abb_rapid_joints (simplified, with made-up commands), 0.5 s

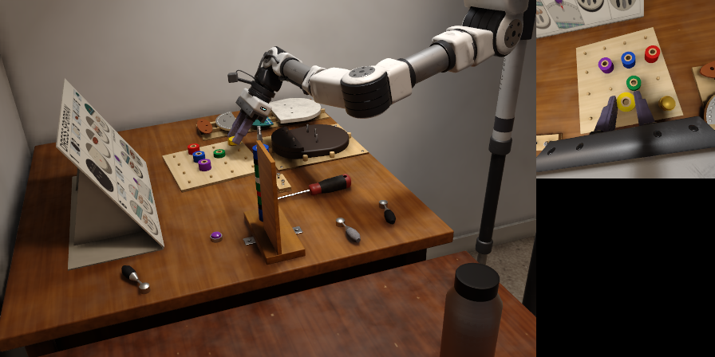R joints -36 81 95 102 138 87 89, 847 -90 62, 57 22 -79, 36 -93 1, 29. Torso joints 662. Base. Camera 720 1258 659, 3 -88 -48, -100 0 -7
MoveAbsJ [-35.8,80.6,94.6,102.4,137.8,86.8,89.5], v10, fine, tool0;
g_MoveTo 29.1;
Set_torso [661.9];
Set_base [0.0,0.0,0.0];

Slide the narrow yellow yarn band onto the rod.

MoveAbsJ [-47.7,85.1,88.6,110.3,131.4,91.7,92.9], v300, fine, tool0;
g_MoveTo 25.5;
Set_base [0.1,0.0,0.0];
